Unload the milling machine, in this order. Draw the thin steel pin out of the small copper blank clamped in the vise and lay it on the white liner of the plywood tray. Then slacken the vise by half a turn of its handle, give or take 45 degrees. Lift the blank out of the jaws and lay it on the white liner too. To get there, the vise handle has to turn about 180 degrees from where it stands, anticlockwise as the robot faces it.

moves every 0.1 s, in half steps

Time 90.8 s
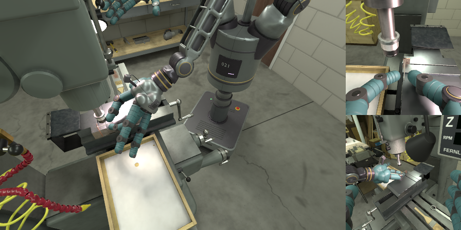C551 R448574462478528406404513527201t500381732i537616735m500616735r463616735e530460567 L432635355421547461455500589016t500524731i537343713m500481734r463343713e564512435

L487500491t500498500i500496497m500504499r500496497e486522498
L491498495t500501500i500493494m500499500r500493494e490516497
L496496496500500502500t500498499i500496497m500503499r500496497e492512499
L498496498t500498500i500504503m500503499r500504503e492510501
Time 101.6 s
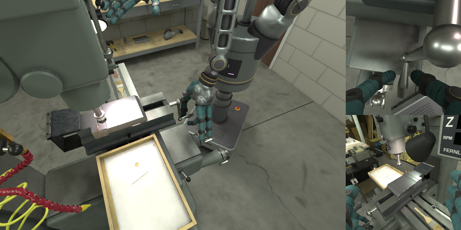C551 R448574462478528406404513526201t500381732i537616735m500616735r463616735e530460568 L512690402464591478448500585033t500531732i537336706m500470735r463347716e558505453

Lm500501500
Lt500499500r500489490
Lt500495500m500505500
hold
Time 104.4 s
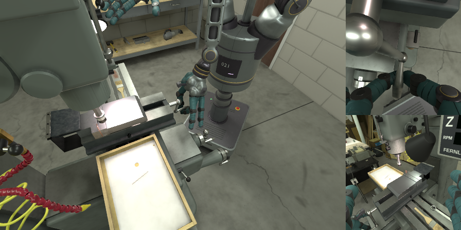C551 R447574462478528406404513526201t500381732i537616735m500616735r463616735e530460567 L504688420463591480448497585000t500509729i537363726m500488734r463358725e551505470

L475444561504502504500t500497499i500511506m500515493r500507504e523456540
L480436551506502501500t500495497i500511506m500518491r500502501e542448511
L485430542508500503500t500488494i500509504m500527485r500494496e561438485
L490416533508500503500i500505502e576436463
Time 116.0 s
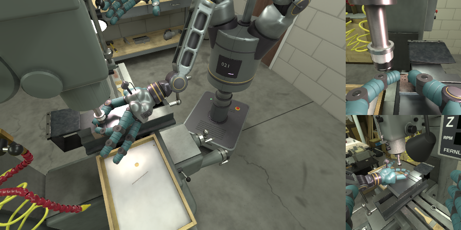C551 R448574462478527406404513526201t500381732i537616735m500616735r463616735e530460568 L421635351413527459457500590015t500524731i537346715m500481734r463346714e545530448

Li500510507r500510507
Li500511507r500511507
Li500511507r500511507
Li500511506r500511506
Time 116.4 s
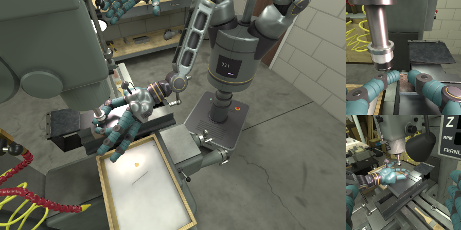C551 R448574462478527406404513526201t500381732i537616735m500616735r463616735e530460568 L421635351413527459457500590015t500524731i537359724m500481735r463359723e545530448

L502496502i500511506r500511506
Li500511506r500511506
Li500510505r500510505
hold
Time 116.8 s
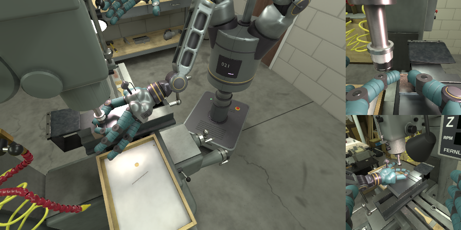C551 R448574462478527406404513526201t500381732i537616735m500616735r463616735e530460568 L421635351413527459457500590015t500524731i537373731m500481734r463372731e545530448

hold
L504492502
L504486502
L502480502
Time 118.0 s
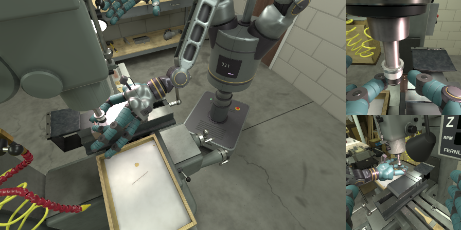C551 R448574462478527406404513526201t500381732i537616735m500616735r463616735e530460568 L423627347413527459457500590015t500524731i537376732m500481735r463375732e548525446

L512490483
L511494487
L509494491
L506496495
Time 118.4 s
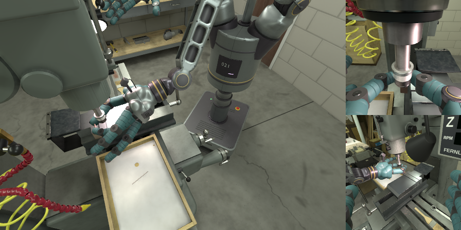C551 R448574462478527406404513526201t500381732i537616735m500616735r463616735e530460568 L424626344413527459457500590015t500524731i537376732m500481735r463375732e550525444

hold
hold
hold
L509496505
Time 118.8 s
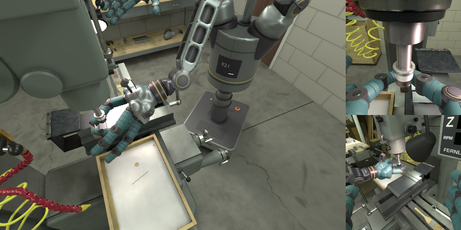C551 R448574462478527406404513526201t500381732i537616735m500616735r463616735e530460568 L424626344413527459457500590015t500524731i537376732m500481735r463375732e550525444

L517498508
L532500513
L542504515
L554506516502500498500
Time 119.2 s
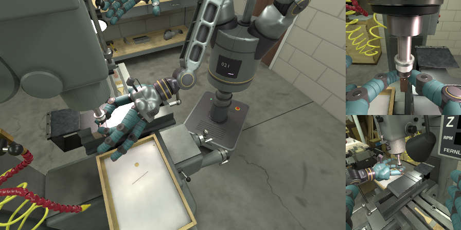C551 R448574462478527406404513526201t500381732i537616735m500616735r463616735e530460568 L430627346413527458457500590015t500524731i537376732m500481735r463375732e551522445

L562508513502500496500
L571504502503498490500
L577506487506496483500
L581500471507494477500
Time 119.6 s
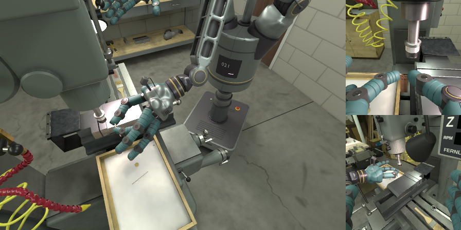C551 R448574462478527406404513526201t500381732i537616735m500616735r463616735e530460568 L444629346416534457455502589015t500524731i537376732m500481735r463375732e555515445

L586502458509492471500
L587502450510490467500
L583506448512490466500
L569510450513492470500
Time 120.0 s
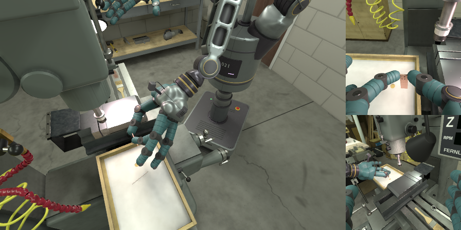C551 R448574462478527406404513526201t500381732i537616735m500616735r463616735e530460568 L461632336429554455450506586015t500524731i537376732m500481735r463375732e565505441

L557510455511494473500
L548510460509494477500
L533504474506496485500
L520502484505498491500
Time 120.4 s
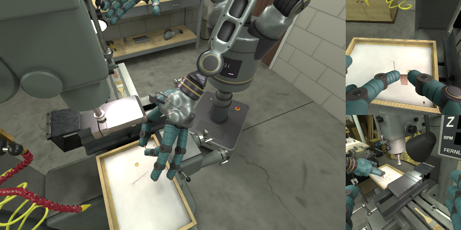C551 R448574462478527406404513526201t500381732i537616735m500616735r463616735e530460568 L471636327441567455447509584015t500524731i537376732m500481735r463375732e579503429

L513506492505500493500
L515502490503500494500
L518496484504498496500
L517498492504500496500
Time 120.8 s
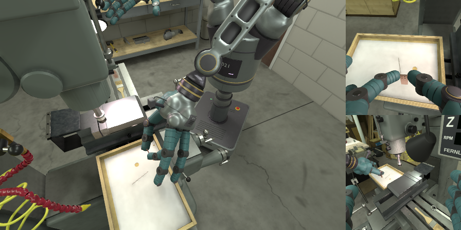C551 R448574462478527406404513526201t500381732i537616735m500616735r463616735e530460568 L473637324446572456446511583015t500524731i537376732m500481735r463375732e595507414

L519502490506500495500
L515504492506502497500
L520508484505500493500e528538463
L534518466508496485500e521554457
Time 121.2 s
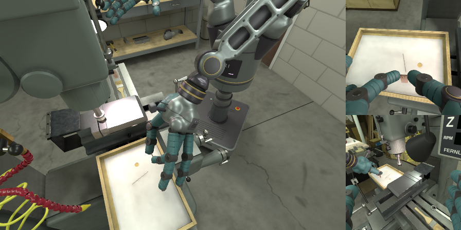C551 R448574462478527406404513526201t500381732i537616735m500616735r463616735e530460568 L477638321450576457445511583015t500524731i537376732m500481735r463375732e603512405

L541524455514494478500e513570452
L537530454512494481500e499572458
L518528464509496487500e483564472
L499526472503498494500
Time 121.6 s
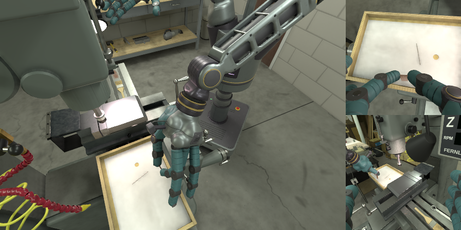C551 R448574462478528406404513527201t500381732i537616735m500616735r463616735e530460568 L484645311464585463444512582015t500524731i537376732m500481735r463375732e604525398

L484518480
L476514481
L473512479
L474516481
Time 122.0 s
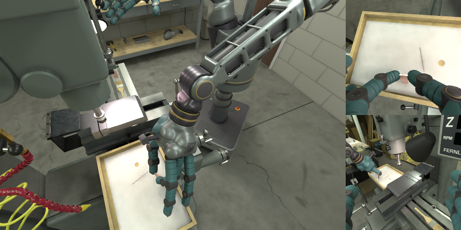C551 R448574462478528406404513527201t500381732i537616735m500616735r463616735e530460568 L479649307465586463444512582015t500524731i537376732m500481735r463375732e599535396

L474518483
L476518485
L482518486
L489516489
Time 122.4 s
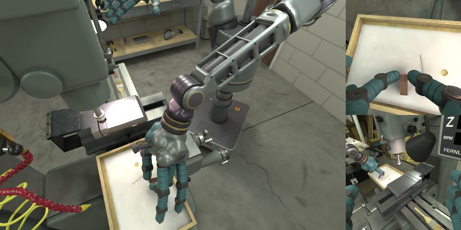C551 R448574462478528407404513527201t500381732i537616735m500616735r463616735e530460568 L473654303465586463444512582015t500524731i537376732m500481735r463375732e593543395

L493512493
L496508496498500500500
L498502498t500497499m500505498
L500500500t500499500m500501500
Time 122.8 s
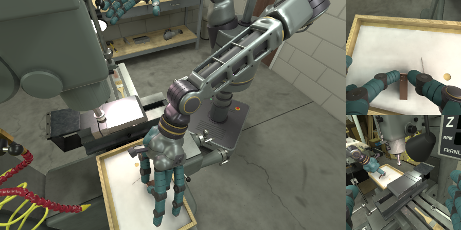C551 R448574462478528406404513527201t500381732i537616735m500616735r463616735e530460568 L472656302465586463444512582015t500524731i537376732m500481735r463375732e590547395

L502496500498498500500t500501500m500499500
Lt500502500m500499500
Lt500502500m500498500
Lt500503500m500498500
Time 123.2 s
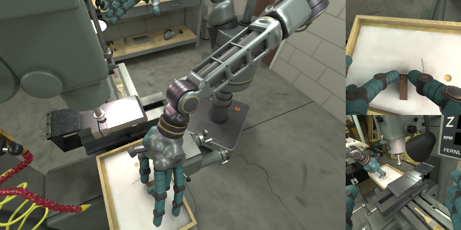C551 R448574462478527406404513526201t500381732i537616735m500616735r463616735e530460568 L471656302465586462443513581019t500526732i537376732m500479735r463375732e590547396

Lt500504500i500497499m500496500r500497499
Lt500502500i500480489m500496500r500480490
Lt500501500i500478488r500478488
Li500478487r500478487
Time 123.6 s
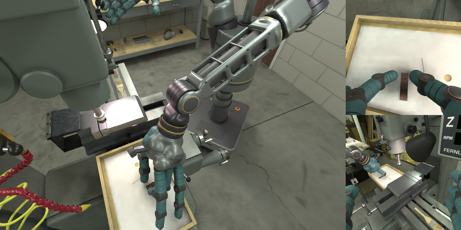C551 R448574462478527406404513526201t500381732i537616735m500616735r463616735e530460568 L471656302465586462443513581025t500528732i537360724m500475735r463359724e590547396

Li500480486r500481486
Li500484487r500484488
Li500489491r500489491
Lt500501500i500494495
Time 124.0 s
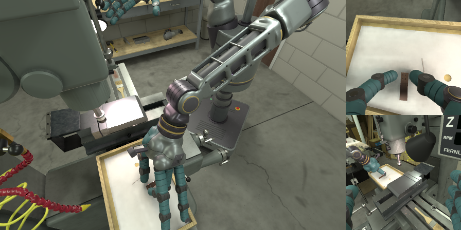C551 R448574462478527406404513526201t500381732i537616735m500616735r463616735e530460568 L471656302465586462443513581026t500528732i537339709m500474735r463338709e590547396

Lr500498498
Li500499499
L504490502r500498498
L504480504t500503500m500496499
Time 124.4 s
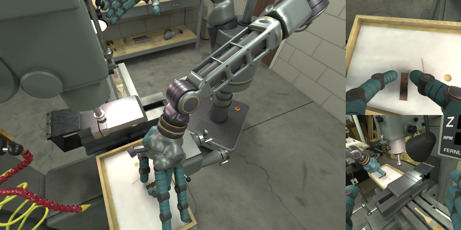C551 R448574462478527406404513526201t500381732i537616735m500616735r463616735e530460568 L471656302465586462443513581027t500529732i537336707m500474735r463339710e590547396

L504468504t500509500m500491499r500496496
L509456509502500500500t500511500m500489500
L520444516502498500500
L531434523504496502500r500495496
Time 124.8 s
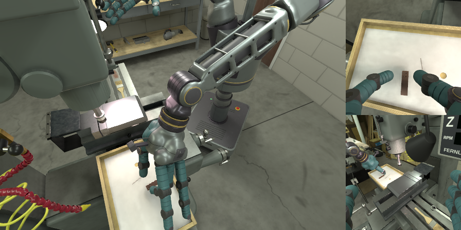C551 R448574462478527406404513526201t500381732i537616735m500616735r463616735e530460568 L473648303466586462442513581046t500539732i537336707m500464735r463339710e593540396

L544430535506492501500m500498500e533432510
L553428542506490499500r500498497
L558426548508490499500
L558430546508492499500
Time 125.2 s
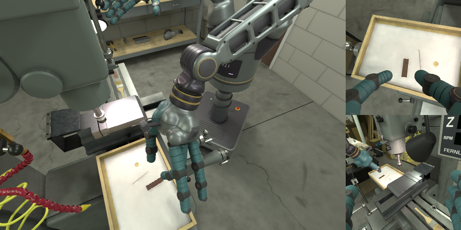C551 R448574462478527406404513526201t500381732i537616735m500616735r463616735e530460567 L483634311467586462437510577050t500540732i537336707m500462735r463337707e603521400

L553438538508492497500r500499500
L542450533508494497500
L529466523508496497500
L520478514
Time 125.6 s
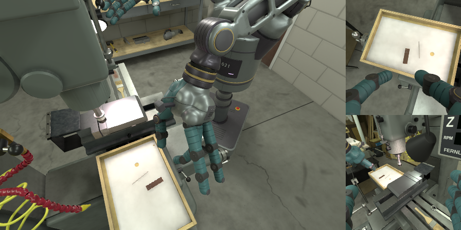C551 R448574462478527406404513526201t500381732i537616735m500616735r463616735e529460567 L492623318468587463433507574050t500540732i537336707m500462735r463335706e611510404

hold
hold
hold
hold
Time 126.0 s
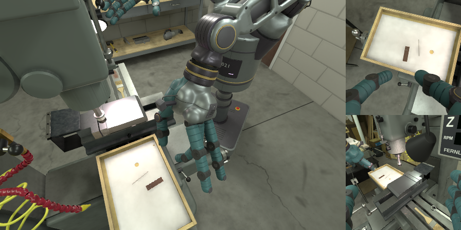C551 R448574462478527406404513526201t500381732i537616735m500616735r463616735e530460567 L493623319469588465433507574050t500540732i537336707m500462735r463336707e612510404

hold
hold
L504496502
hold
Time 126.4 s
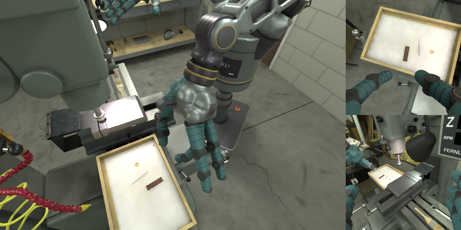C551 R448574462478527406404513526201t500381732i537616735m500616735r463616735e530460568 L493623319469588465433507574050t500540732i537336707m500462735r463336707e612510404

hold
hold
hold
hold
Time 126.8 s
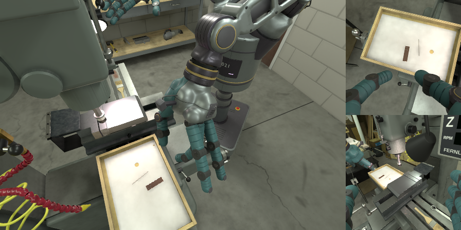C551 R448574462478527406404513526201t500381732i537616735m500616735r463616735e530460568 L493623319469588465433507574050t500540732i537336707m500462735r463336707e612510404

done
